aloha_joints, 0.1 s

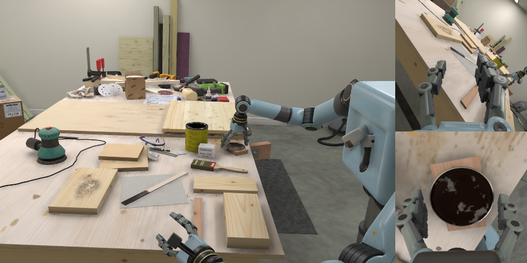R joints 14 56 89 46 -97 63, 432 -599 20, 8 -18 -98, -91 -42 0, 104. L joints 36 23 62 105 -66 138, 673 254 131, 58 -82 -2, -62 -45 65, 50. Torso joints 435. Camera 605 1017 660, 1 -94 -33, -100 -2 3
[0.621, 0.394, 1.073, 1.830, -1.149, 2.405, 0.48, 0.252, 0.985, 1.555, 0.796, -1.686, 1.094, 1.00, 0.435]

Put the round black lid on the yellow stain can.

[0.621, 0.394, 1.074, 1.830, -1.148, 2.405, 0.48, 0.250, 0.989, 1.557, 0.801, -1.685, 1.096, 0.81, 0.435]
